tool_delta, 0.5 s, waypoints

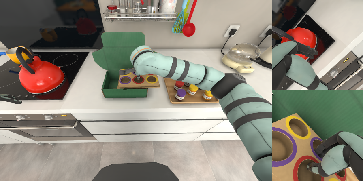R 13 350 401, 1 100 10, -2 -10 99, 14, tips 13 27 104, 17 53 106, 3 54 105. L -456 328 174, 0 100 0, 3 0 -100, 81, tips 13 10 103, 18 -89 104, 3 -89 105. Base. Head -2 42. Camera 1365, 0 76 66, 100 -1 0

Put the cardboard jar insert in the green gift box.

R568504501500501500486t501509498i500493498m500498499 L500500500 B500500500
